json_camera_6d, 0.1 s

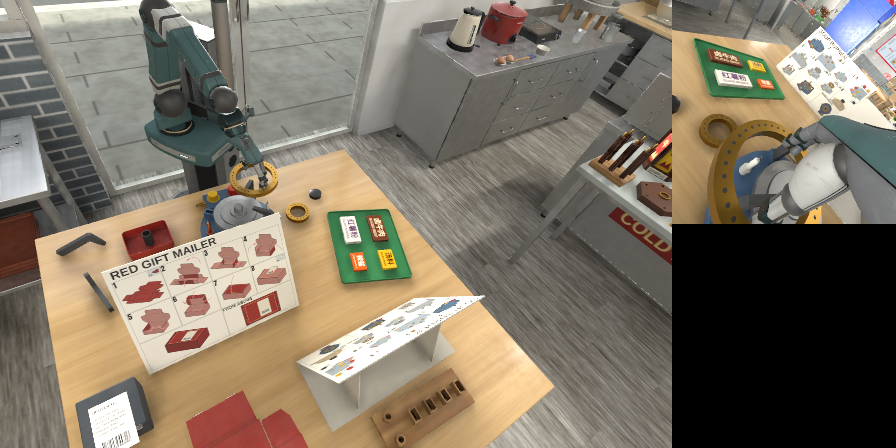R -266 -160 1181, -15 62 77, 66 64 -38, 85, tips 15 5 127, 24 106 124, 6 105 126. Base. Camera 1007, 13 -64 -76
{"arm": {"position": [-0.266, -0.160, 1.181], "rotation": [0.732, -0.455, 0.507, 0.665, 0.640, -0.385], "gripper": 0.085, "thumb": [0.015, 0.005, 0.127], "index": [0.024, 0.106, 0.124], "middle": [0.006, 0.105, 0.126]}, "base": [0.000, 0.000, 0.000]}

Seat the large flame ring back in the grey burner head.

{"arm": {"position": [-0.289, -0.139, 1.154], "rotation": [0.781, -0.401, 0.478, 0.606, 0.671, -0.428], "gripper": 0.096, "thumb": [0.017, -0.045, 0.103], "index": [0.027, 0.126, 0.113], "middle": [0.004, 0.141, 0.110]}, "base": [0.000, 0.000, 0.000]}
